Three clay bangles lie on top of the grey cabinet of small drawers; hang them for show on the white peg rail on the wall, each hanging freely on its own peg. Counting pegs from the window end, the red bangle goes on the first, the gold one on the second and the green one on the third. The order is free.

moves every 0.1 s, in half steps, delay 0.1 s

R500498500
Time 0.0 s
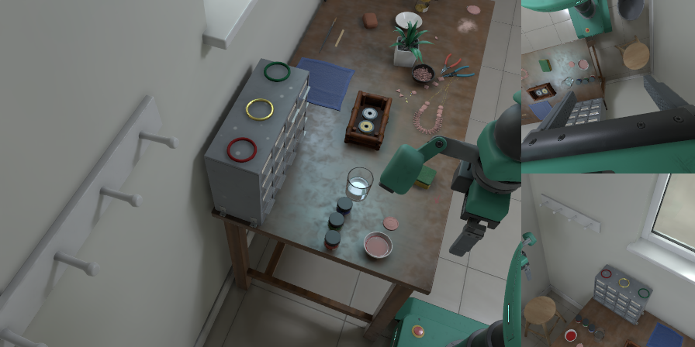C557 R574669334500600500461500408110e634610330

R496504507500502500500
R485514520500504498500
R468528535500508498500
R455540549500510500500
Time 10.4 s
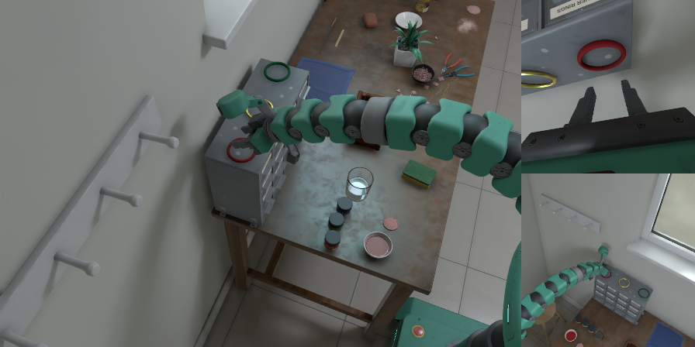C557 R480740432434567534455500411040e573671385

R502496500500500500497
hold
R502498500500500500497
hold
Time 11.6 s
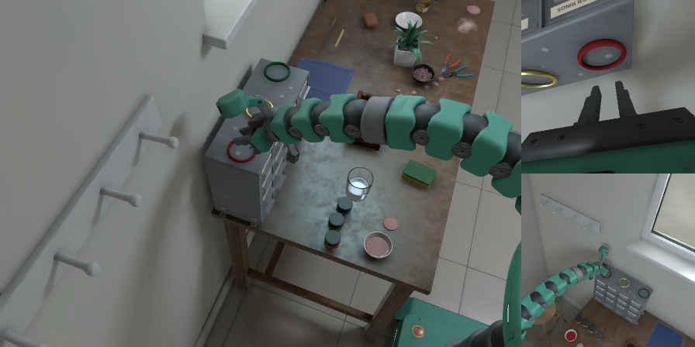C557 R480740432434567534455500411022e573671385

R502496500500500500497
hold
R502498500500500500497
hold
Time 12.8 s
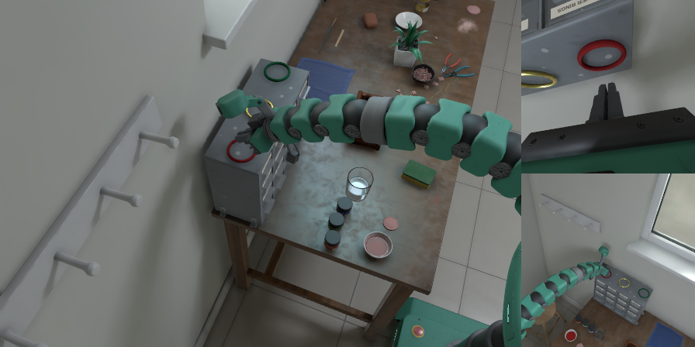C557 R480740432434567534455500411003e573671385

R509510496500500502540
R515524494500500500540
R516532492500500500540
R515528492500500500526
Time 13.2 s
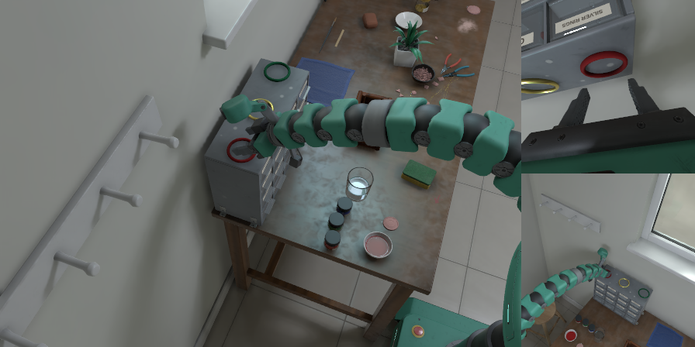C557 R482744431434567534455500411078e574671385

R513522495
R510510498
R504502499
hold
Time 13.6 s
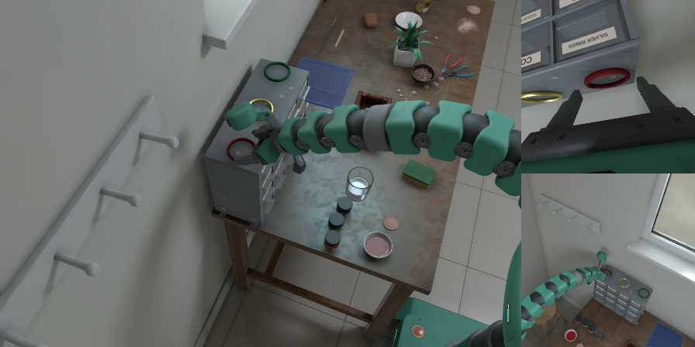C557 R484749430434567534455500411089e574673385

hold
R495502503500500500497
R489510505
R485516508
R487512505
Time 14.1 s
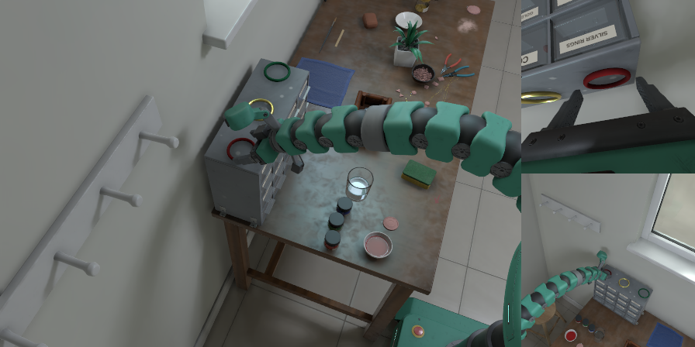C557 R482750431434567534455500411086e573674385

R489506505
R492500502
hold
hold
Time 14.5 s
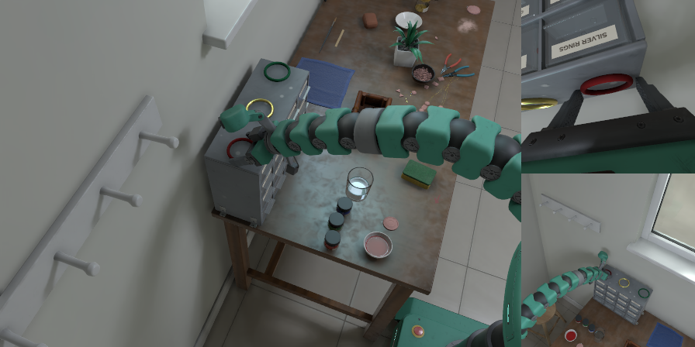C557 R480753432434567534455500411086e571678386

R502498500500500500497
hold
hold
R500496500500500500497
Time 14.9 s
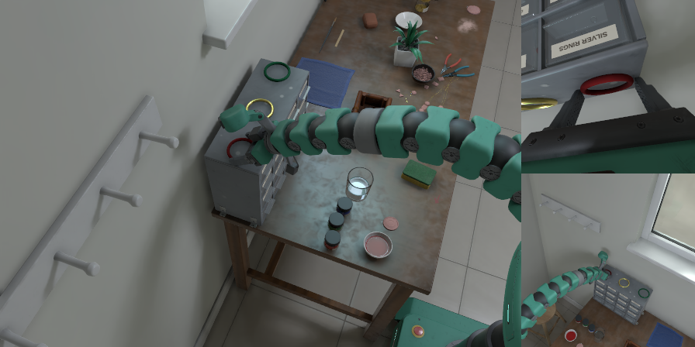C557 R480753432434567534455500411084e571678386

hold
R501496498500500500497
hold
R502498500500500500497
